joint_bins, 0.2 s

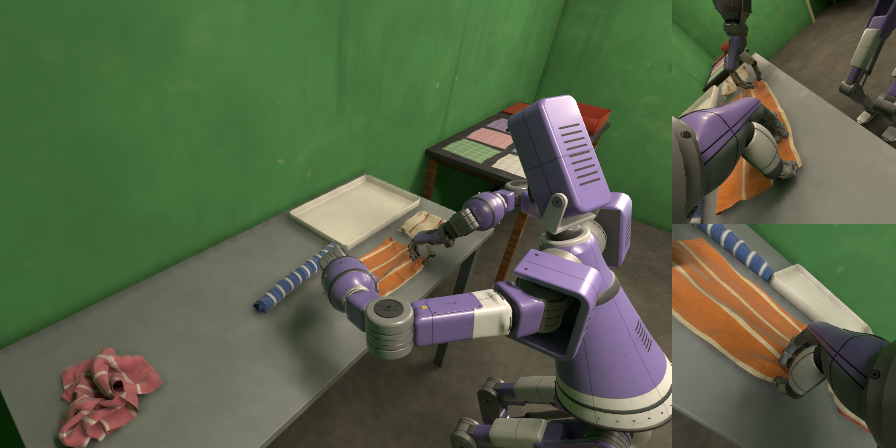R joints 101 45 -86 128 36 -84 81, 472 -91 854, 0 0 -100, 100 6 0, 22, tips 16 31 122, 21 68 124, 4 70 124, -13 68 122. L joints 113 56 -95 89 123 -66 -78, 491 202 855, 0 -1 -100, 17 99 -1, 40, tips 15 -19 124, 21 -74 125, 4 -74 125, -13 -75 121. Torso joints 373. Base. Camera 18 922 1702, 53 -64 -56, -75 -66 5

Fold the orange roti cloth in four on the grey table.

128 128 128 128 128 128 128 66 127 126 128 128 129 129 128 128 128 128 128 128 128 128 128 128 128 128 128 107 128 128 128 128 128 128 128 128 128 128 128 128 128 128 128 128
